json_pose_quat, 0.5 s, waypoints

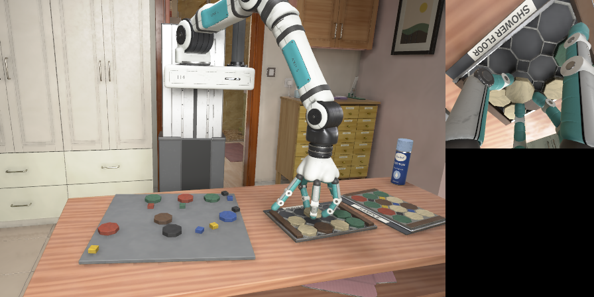R 584 303 42, 0 0 -100, 98 22 0, 42, tips 0 -29 147, 101 -33 139, 17 23 147, -17 24 147, -99 -32 140. Base. Camera 1347 -52 412, -96 13 -26, 13 99 4
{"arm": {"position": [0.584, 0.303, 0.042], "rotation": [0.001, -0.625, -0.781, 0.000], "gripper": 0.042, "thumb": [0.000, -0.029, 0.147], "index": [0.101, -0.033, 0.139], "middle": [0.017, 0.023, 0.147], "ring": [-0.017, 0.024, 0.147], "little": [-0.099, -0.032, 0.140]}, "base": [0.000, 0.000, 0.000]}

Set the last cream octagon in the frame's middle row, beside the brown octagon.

{"arm": {"position": [0.584, 0.302, 0.024], "gripper": 0.027, "thumb": [0.000, -0.023, 0.144], "index": [0.103, -0.034, 0.137], "middle": [0.014, 0.021, 0.146], "ring": [-0.013, 0.019, 0.145], "little": [-0.103, -0.033, 0.138]}}
